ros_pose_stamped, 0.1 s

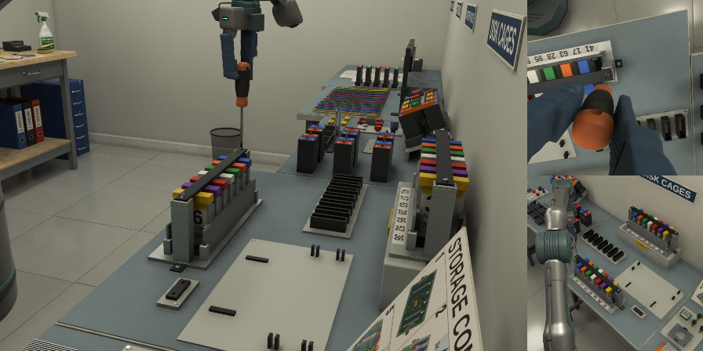R 330 622 1161, 0 0 -100, 22 98 0, 31. Base. Camera 1000 -356 1343, -50 80 -34, 84 54 2
pose: {position: {x: 0.3302, y: 0.6217, z: 1.1612}, orientation: {x: -0.108, y: -0.994, z: 0.002, w: 0.000}}
gripper: {position: 0.0312}
base: {forward: 0.0000, left: 0.0000, turn_left: 0.000}

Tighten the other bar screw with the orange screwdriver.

pose: {position: {x: 0.3306, y: 0.6215, z: 1.1627}, orientation: {x: -0.132, y: -0.991, z: 0.002, w: 0.001}}
gripper: {position: 0.0005}
